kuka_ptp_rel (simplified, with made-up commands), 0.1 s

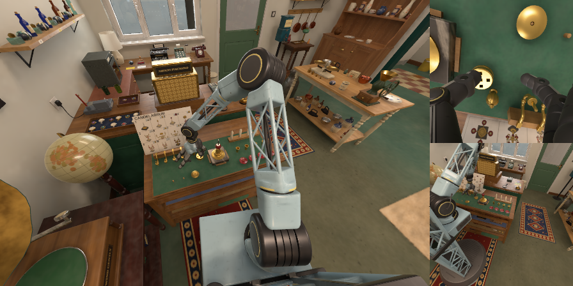R joints 6 47 38 112 -48 38 -49, 614 246 90, 0 0 -100, -38 92 0, 66, tips 0 -46 176, 30 123 159, 0 43 178, -30 125 157. Torso joints 536. Base. Head -8 49. Camera 17 193 909, 65 -9 -75, -14 -99 0

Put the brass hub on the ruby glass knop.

PTP_REL {A1 0.44, A2 0.87, A3 0.17, A4 -0.85, A5 -0.50, A6 0.48, A7 -2.66}
GRIP(66.8)
SET_index({index_x 0.0, index_y 0.6, index_z -1.3})
